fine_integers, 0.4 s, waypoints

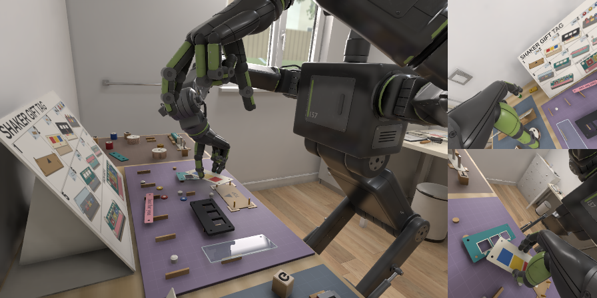R 435 -65 59, 1 4 -100, -92 -40 -3, 43, tips 14 19 124, 23 76 125, 7 78 125, -10 43 57, -22 41 51. L 548 229 294, 0 0 -100, -100 0 0, 96, tips 15 12 123, 23 -106 124, 6 -106 125, -10 -40 66, -21 -39 60. Base. Camera 683 568 345, -40 -86 -31, -91 40 5
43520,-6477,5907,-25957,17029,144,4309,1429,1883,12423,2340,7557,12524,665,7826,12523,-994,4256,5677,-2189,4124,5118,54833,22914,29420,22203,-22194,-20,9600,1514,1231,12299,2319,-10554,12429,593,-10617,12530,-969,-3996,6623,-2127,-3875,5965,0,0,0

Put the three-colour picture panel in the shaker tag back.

39135,-42,5271,-22145,22266,-74,2861,1583,3156,12220,2282,7081,12453,651,7129,12338,-1008,4270,5665,-2161,4124,5107,54832,22927,29405,22209,-22202,-20,9600,1508,1200,12309,2258,-10565,12424,549,-10618,12530,-1017,-4045,6562,-2107,-3877,5962,-3,-10,3
